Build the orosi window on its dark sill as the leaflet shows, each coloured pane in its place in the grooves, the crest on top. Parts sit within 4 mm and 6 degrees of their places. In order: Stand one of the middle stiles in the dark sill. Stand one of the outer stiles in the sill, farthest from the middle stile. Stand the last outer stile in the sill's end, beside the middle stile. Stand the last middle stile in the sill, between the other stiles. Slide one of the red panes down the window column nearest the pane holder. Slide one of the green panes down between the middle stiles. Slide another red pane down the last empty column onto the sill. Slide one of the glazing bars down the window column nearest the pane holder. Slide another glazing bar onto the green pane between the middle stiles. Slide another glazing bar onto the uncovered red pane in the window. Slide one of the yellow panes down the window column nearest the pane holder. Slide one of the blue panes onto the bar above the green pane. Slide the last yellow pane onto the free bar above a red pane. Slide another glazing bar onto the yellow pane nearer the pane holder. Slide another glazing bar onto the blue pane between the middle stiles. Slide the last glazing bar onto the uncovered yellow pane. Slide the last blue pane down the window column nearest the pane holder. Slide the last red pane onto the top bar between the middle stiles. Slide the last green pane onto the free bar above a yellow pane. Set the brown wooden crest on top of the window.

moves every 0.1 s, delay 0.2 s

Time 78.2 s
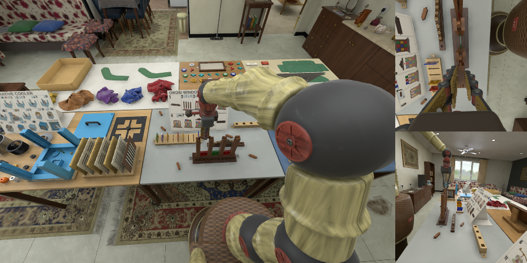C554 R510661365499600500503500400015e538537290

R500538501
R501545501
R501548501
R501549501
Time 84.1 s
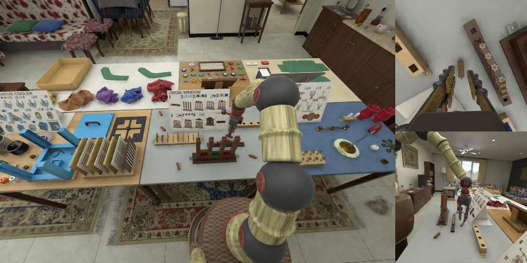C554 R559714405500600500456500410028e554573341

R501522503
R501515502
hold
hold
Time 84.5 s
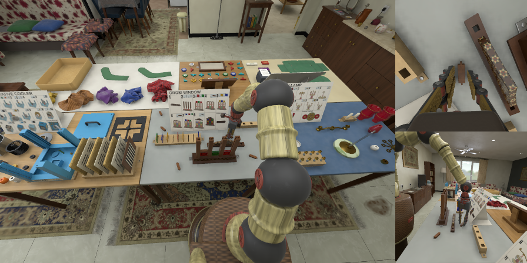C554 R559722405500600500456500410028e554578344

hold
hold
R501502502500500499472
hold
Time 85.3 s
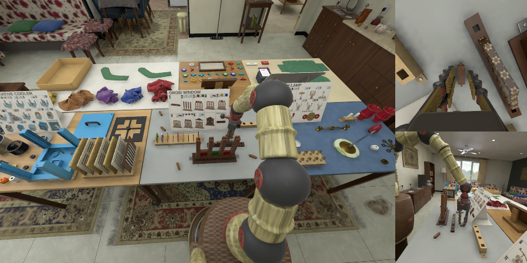C554 R559723405501600500456501410027e554579345

hold
hold
hold
hold
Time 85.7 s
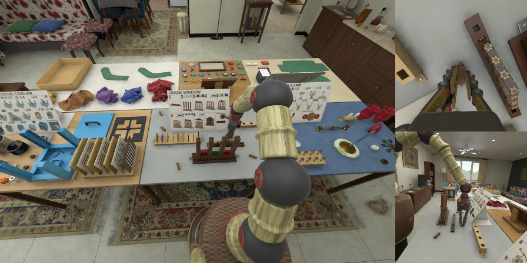C554 R559723405501600500456501410015e554579345

R501497502
R501490502
R498478499500499501500
R493465493499497501500
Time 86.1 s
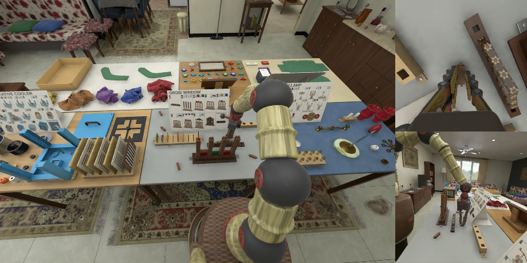C554 R559722405501600501456501410015e554579344

R488454487499495500500
R483450482499492500500
R479451479499491500500
R477451478499490500500
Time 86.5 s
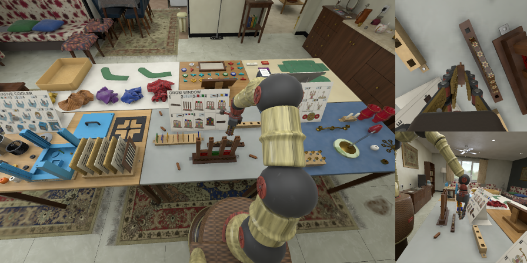C554 R556707401500600501460501408015e552569337

R477452477499490501500
R476451476498490501500
R476452475498490501500
R476452475499489500500
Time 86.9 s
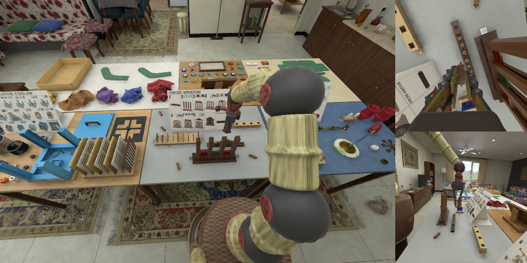C554 R546686392500600502473502404015e547554322

R476454473499489501500
R477455469498489501500
R479461466498489501500
R481471462499489500500
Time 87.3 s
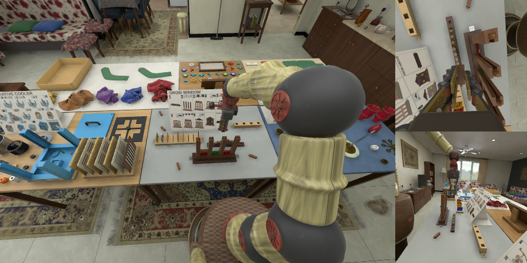C554 R536667381500600502488502401015e544543305

R486486466499491500500
R492501477498494500500
R497508490498497501500
R499507499
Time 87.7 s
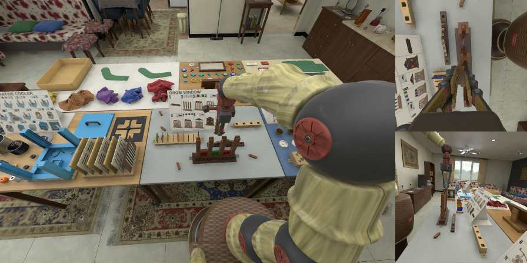C554 R529657367500600502501502400015e543536288

hold
hold
hold
hold
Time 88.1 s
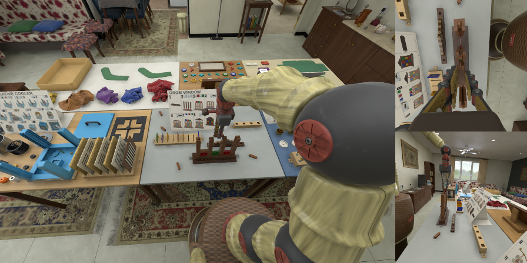C554 R528659365500600500503500400015e543536287

hold
R500500502
hold
hold
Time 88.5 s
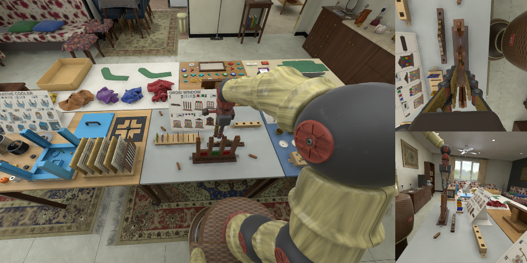C554 R528659365500600500503500400015e543536287

hold
hold
R501506502
R501512502
R501517502
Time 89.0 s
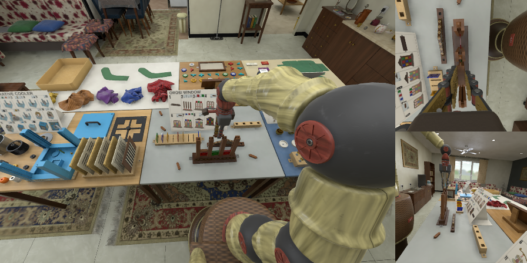C554 R528659365500600500503500400015e543536287

R501519502
R501528502
R501538501
R501545501
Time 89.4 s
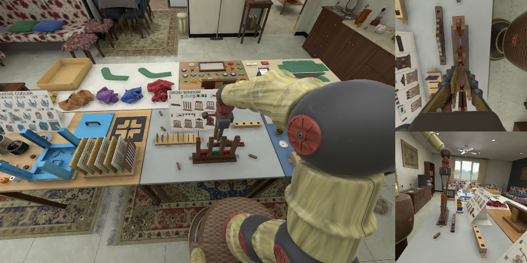C554 R528665365500600500503500400015e542538290

R500547502
R500548502
R501546501
R501537501
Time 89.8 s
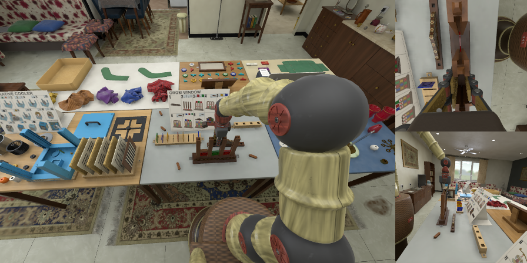C554 R528683365500600500503500400015e541543300

R501526501
R500513502
R501505502
hold
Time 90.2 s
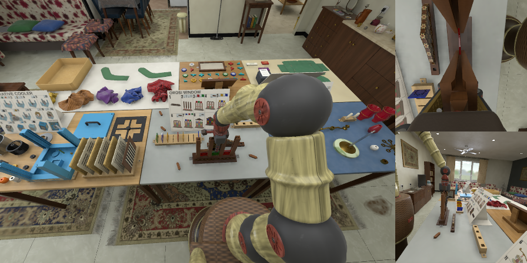C554 R528697364500600500503500400015e539549309

R501501502
hold
hold
R500501502500500500513
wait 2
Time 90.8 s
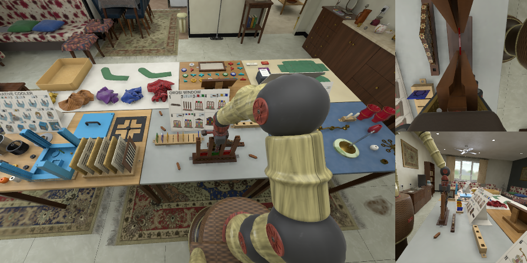C554 R528697365500600500503500400015e539549309

hold
hold
hold
R501499502
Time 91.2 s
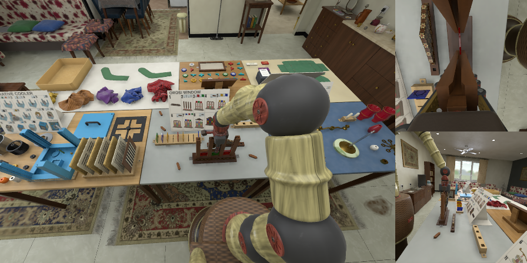C554 R528697365500600501503501400028e539549309

R501493502
R501483502
R501470502
R501460501
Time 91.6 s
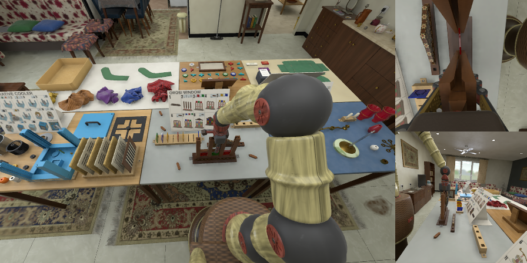C554 R528695365500600501503501400028e539549308

R501454501
R501453501
R500453502
R501454502
